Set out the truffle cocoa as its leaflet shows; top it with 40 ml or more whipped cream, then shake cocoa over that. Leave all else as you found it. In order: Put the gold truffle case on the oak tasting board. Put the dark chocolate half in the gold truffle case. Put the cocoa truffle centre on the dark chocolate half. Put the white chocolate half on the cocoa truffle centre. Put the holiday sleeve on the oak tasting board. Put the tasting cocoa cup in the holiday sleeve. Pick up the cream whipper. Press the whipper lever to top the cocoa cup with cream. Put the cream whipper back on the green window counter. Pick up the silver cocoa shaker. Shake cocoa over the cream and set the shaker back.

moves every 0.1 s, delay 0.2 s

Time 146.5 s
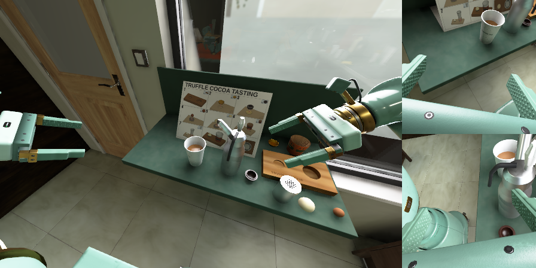C542 R548566309420559504509504600110e621568250 L419564316565556551556509418110e374583236 E515542

hold
Re504493498
Re509483495
R500499499e512476492
Re511473493 L500499499
Re510473493
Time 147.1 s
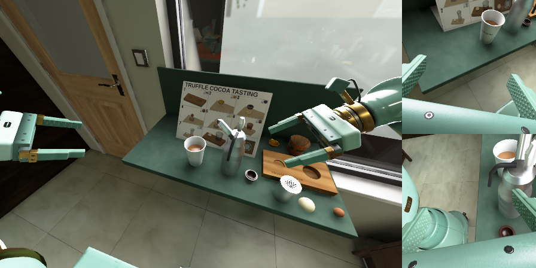C542 R548566309420559504509505600110e624562248 L419564316565556551556509418110e374583236 E515542

R500499500e508473494
Re506474495
Re505474495
R500499499501500500460e504475495 L500499500
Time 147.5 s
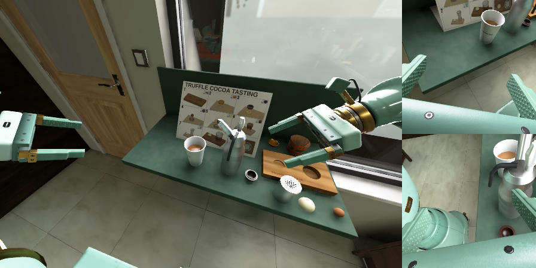C542 R548566309420559504509505599110e627553246 L419564316565556551556509418110e374583236 E515542

R494493499503498503460e501484499 L506492501504503498500
R486483498506497506460 L514483503510507494500
R474468495510496512500 L525466506518511488500
R463453490513494518500 L533448506525514482500
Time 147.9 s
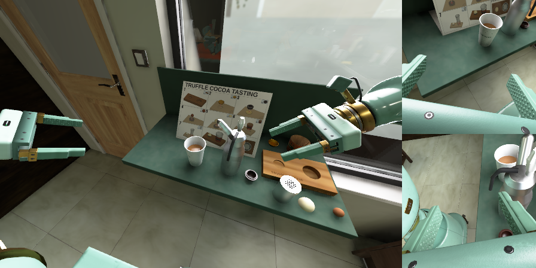C542 R545562308417556505507500600069e629544245 L421561317570550551553512416110e375585238 E515542

R459443486514493522500 L533435503528514478500
R461439482512494524500 L527430500528511474500
R466439479509495525500 L517428499525508471500
R470440477507496526500e494512509 L508427498522505469500
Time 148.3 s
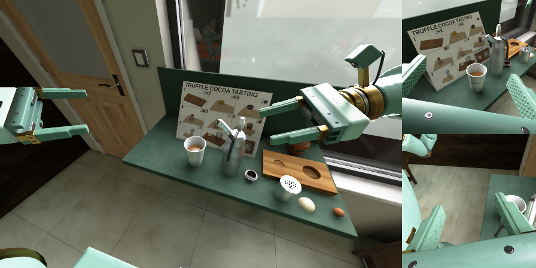C542 R531544304406533506501485599069e627546247 L433540318586515549543528415110e379590248 E515542

R475441477504497526500 L497430500518501467500
R480442478500498525500 L488434503514498466500
R485446481497499524500 L478441508508496466500
R490450485495500524500 L472449513503494467500
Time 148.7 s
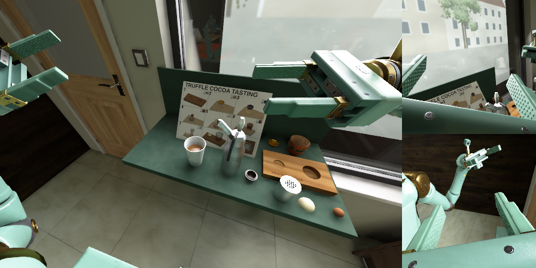C542 R518516294400494503504479598069e624551253 L434507319581458541555530422110e392598269 E515542

R494455491492501523500 L467461520497492469500
R497459496489502522500 L465472526492490471500e503498508
R499466502486504520500 L466485532487490474500e498497503
R502472508484506518500 L468496536484490477500e499497505
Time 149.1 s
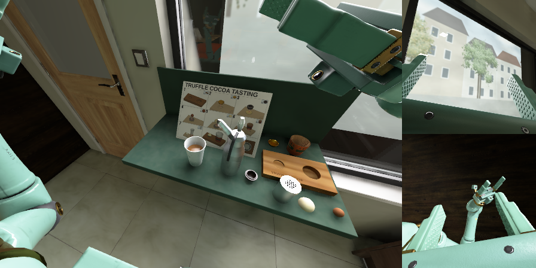C542 R515499291406467506510489599069e621555257 L423491325555432548569505428110e396598276 E515542

R504480514482507516500 L474509539480490481500e505498509
R505487519481508514500 L479520541475491485500
R506496525479509512500 L486531540471492489500
R506504529477510509500 L492541537469493493500
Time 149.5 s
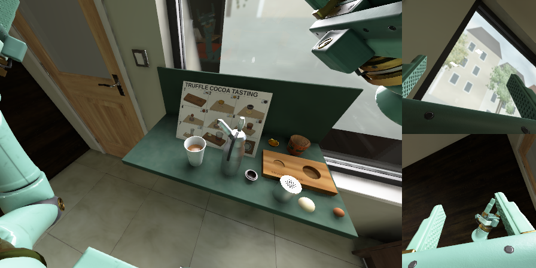C542 R516489295417449525518517597069e619554259 L411491341527434571574467441110e396596278 E515542

R507513532476512506500 L501550531467496498500
R508522533475513504500 L508556524465499503500
R509531533474514502500 L515559515465502508500
R510538532473514499500 L519561506465504512500
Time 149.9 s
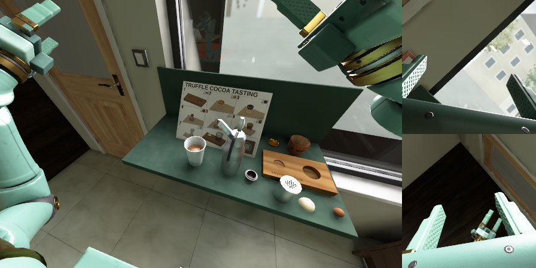C542 R519492308430453553529550582069e621546258 L410509355517470594574441468110e394594279 E515542

R511546529473514496500 L522561496467508516500
R513552527473514494500 L523560486468512520500
R514557522473514492500 L521556477470516522500
R516561517472514489500 L518552470471519524500
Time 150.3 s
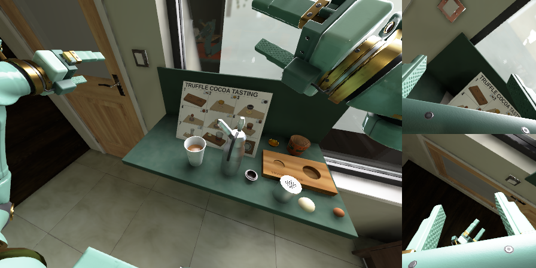C542 R523509321442480579544574550069e622538256 L418535357525521594584446489110e380584272 E515542

R518563510472513486500 L514546464474523526500
R520564504473512485500 L509540460477526527500
R522563497474510483500 L504532459481529527500
R523562492474508481500 L500526460483531527500
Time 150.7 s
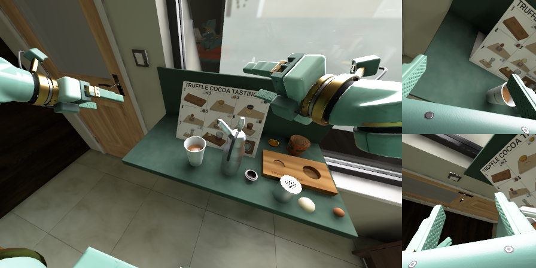C542 R531535327459522589563577510069e621531256 L425556344533565569594474480110e371570266 E515542

R524557488475506480500 L497517468488526521500
R525554484476505479500 L497509479493519514500
R526549480477502478500 L497504490496511507500
R526544478478499478500 L499501497
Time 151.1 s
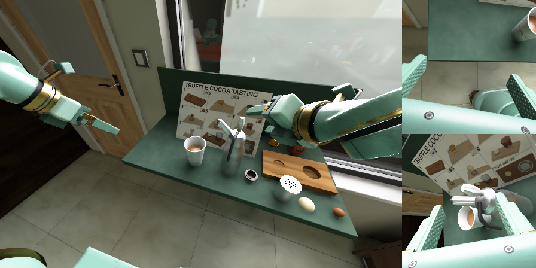C542 R541561323480561577581555478069e620526256 L425566329528587541585498447110e367559264 E515542

R525538478479497478500
R523532480481495478500
R518523484485494482500
R512514489490495488500
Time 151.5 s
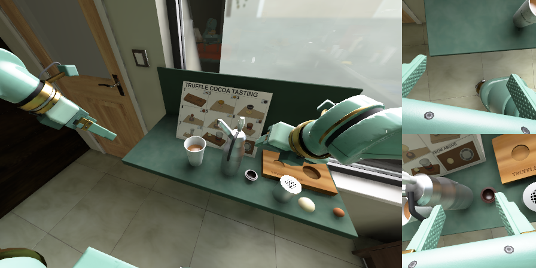C542 R552578314502584555593518469069e618522257 L425567328527589537581499442110e367557264 E515542

R506507494494497494500 L500499499
hold
hold
hold
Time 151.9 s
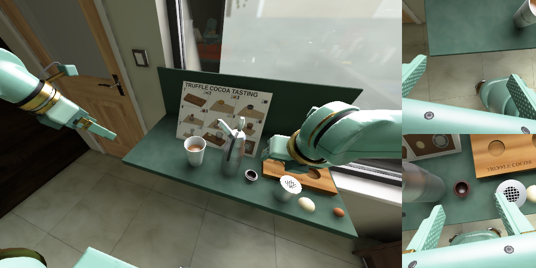C542 R556584310512589544596500473069e615520259 L425566328527589537581499442110e367557264 E515542

hold
L500499500
R500494499e500497499 L500494499e500496500
R499487499501500500500e500491497 L500488499e500489499
R499481499e499484496 L499481499501500501500e499480498
R500477499e498480495 L499477499e499475498
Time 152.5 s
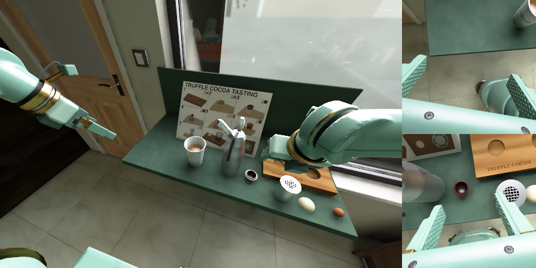C543 R556584310512589544596500473069e615520259 L425566328527589537581499442110e367556265 E515542

R500472499e498477494 L500472499e498471499
R500475500e499479495 L500474499e499473499
R500477500e499479495 L500477499e499474498
R500479500e499480496 L500479500e499476497
